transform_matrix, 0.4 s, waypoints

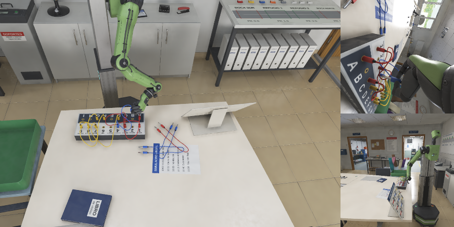R -30 -473 158, -88 16 -44, -17 -98 0, 2, tips 17 34 107, 18 56 109, 7 45 63, -10 44 56. Base. Camera -199 -1463 1358, 26 58 -77, 94 -32 8
matrix: 0.436 -0.175 -0.883 -0.030 -0.076 -0.985 0.157 -0.473 -0.896 -0.001 -0.443 0.158; gripper: 0.002; thumb: 0.017 0.034 0.107; index: 0.018 0.056 0.109; middle: 0.007 0.045 0.063; ring: -0.010 0.044 0.056
base: 0.000 0.000 0.000

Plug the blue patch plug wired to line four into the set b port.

matrix: 0.437 -0.184 -0.880 -0.031 -0.081 -0.983 0.165 -0.472 -0.896 -0.001 -0.444 0.154; gripper: 0.000; thumb: 0.018 0.047 0.100; index: 0.022 0.042 0.099; middle: 0.007 0.046 0.062; ring: -0.010 0.044 0.055
